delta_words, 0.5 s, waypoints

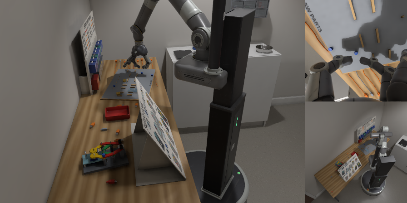R -107 698 1719, 3 100 -1, -89 3 46, 18, tips 0 -22 158, 30 125 157, 0 20 160, -30 125 157. Base. Camera 1611, -2 50 87, 100 4 0

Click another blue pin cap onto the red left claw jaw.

R left 1 down 36 away 1 tipaway 0t500500500i500501500m500500500r500500500 B500500500
